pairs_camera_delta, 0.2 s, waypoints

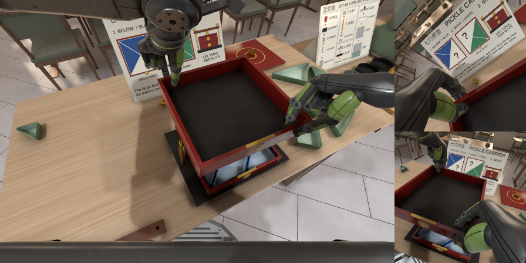R 186 -11 326, -42 67 61, -42 -74 52, 3, tips 15 36 124, 23 54 126, 6 54 125, -10 43 56, -22 42 51. L -58 -125 410, 0 58 81, 43 73 -52, 3, tips 14 -38 124, 24 -55 125, 6 -56 125, -10 -42 56, -22 -42 51. Base. Head 0 55. Camera 499, 0 -57 -82

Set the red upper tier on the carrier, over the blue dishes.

R: position x=+17 y=+16 z=+37 rotation rx=+0.2 ry=+0.2 rz=-0.6 grip=-3 thumb thumb_x=+2 thumb_y=+20 thumb_z=-8 index index_x=-2 index_y=-11 index_z=-4 middle middle_x=-1 middle_y=-6 middle_z=-3 ring ring_x=+0 ring_y=+0 ring_z=+0 little little_x=+0 little_y=+0 little_z=+0 | L: position x=+17 y=+16 z=+37 rotation rx=+0.5 ry=+0.4 rz=+0.6 grip=-3 thumb thumb_x=+3 thumb_y=-19 thumb_z=-8 index index_x=-2 index_y=+9 index_z=-3 middle middle_x=+0 middle_y=+9 middle_z=-5 ring ring_x=+0 ring_y=+0 ring_z=+0 little little_x=+1 little_y=+2 little_z=+1 | base forward=+0 left=+0 turn_left=-0.1 | head pan=-0.1 tilt=-0.4
